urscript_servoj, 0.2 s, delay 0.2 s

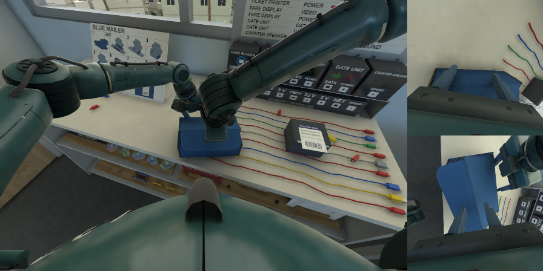R joints 120 12 -123 118 76 -59 17, 431 -25 903, 46 1 -89, 89 3 46, 40. L joints 87 13 -107 61 108 -56 44, 580 13 808, 7 -33 -94, 1 -94 33, 80. Torso joints 333. Base. Head 0 50. Camera 106 0 1257, 64 0 -77, 0 -100 0
servoj([2.0990, 0.2148, -2.1521, 2.0574, 1.3190, -1.0345, 0.2933]) # right
rq_move(163) # right
servoj([1.5271, 0.2273, -1.8738, 1.0686, 1.8863, -0.9858, 0.7668]) # left
rq_move(70) # left
set_torso([0.333])
set_base([0.000, 0.000, 0.0000])
set_head([0.0000, 0.8716])

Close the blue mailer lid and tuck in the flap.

servoj([2.0816, 0.1887, -2.1842, 2.0919, 1.1733, -1.0489, 0.4218]) # right
servoj([1.5310, 0.2351, -1.8764, 1.0886, 1.8829, -0.9817, 0.7779]) # left
